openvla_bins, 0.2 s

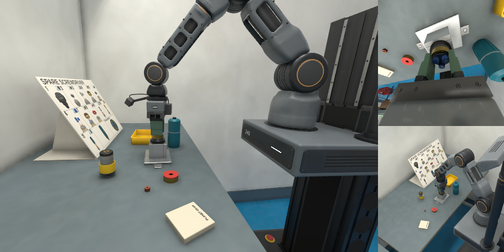R -109 14 598, -3 97 23, -2 -23 97, 32. Base. Camera 259, 4 -97 -23

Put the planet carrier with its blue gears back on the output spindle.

128 128 128 128 128 128 126 128 128 128
